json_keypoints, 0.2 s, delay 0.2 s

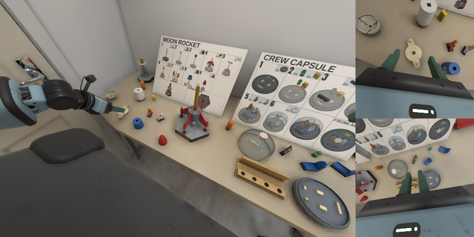R 549 -240 247, 26 0 -97, 0 -100 0, 18. L 409 494 58, 64 0 -77, 0 -100 0, 74. Base. Camera 196 38 446, 57 32 -75, 49 -87 0
{"right": {"points": [517.3, -240.5, 363.0, 548.5, -221.0, 247.2, 548.6, -258.8, 247.1]}, "left": {"points": [331.7, 494.2, 150.3, 408.4, 446.8, 58.3, 408.6, 540.8, 58.0]}, "base": [0.0, 0.0, 0.000]}

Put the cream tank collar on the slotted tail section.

{"right": {"points": [517.1, -240.5, 363.4, 548.4, -221.0, 247.7, 548.5, -258.8, 247.5]}, "left": {"points": [340.6, 492.9, 133.2, 418.0, 446.8, 41.0, 416.7, 540.8, 40.8]}, "base": [-0.2, 0.1, 0.000]}
